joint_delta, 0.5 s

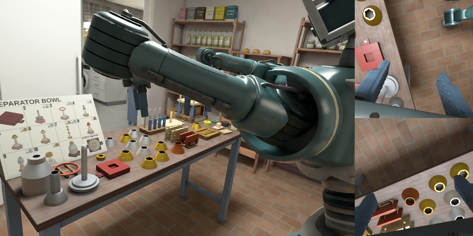R joints 98 10 -85 79 -84 98 -110, 477 11 256, 0 0 -100, 0 100 0, 110. L joints 124 59 -114 98 -63 90 -70, 441 291 288, -5 -17 -98, -96 28 0, 68. Torso joints 350. Base. Camera -149 640 470, 74 -62 -28, -62 -78 10

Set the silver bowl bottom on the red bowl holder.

R501500501500501501500500 L395452435296410431216479 T499
